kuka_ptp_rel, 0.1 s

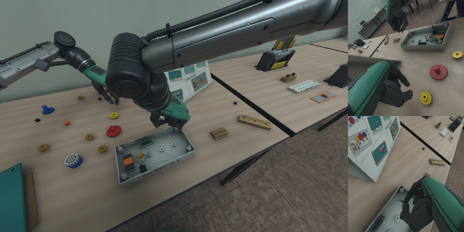R joints 142 13 -106 110 96 -91 151, 470 29 99, 2 25 -97, 55 -81 -19, 0, tips 18 38 106, 19 54 108, 7 44 64, -10 42 58, -22 41 52. L joints 106 44 -79 58 125 -97 -86, 609 242 74, -8 -7 -99, 26 96 -9, 1, tips 15 -35 124, 16 -59 125, 6 -43 74, -10 -40 66, -21 -39 59. Torso joints 91. Base. Head 0 26. Camera 244 0 371, 69 0 -72, 0 -100 0

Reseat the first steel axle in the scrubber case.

R: PTP_REL {A1 -0.03, A2 2.60, A3 0.29, A4 1.88, A5 -1.70, A6 2.83, A7 -1.13}
L: PTP_REL {A1 -0.08, A2 -0.04, A3 -0.02, A4 -0.11, A5 0.00, A6 0.01, A7 -0.10}
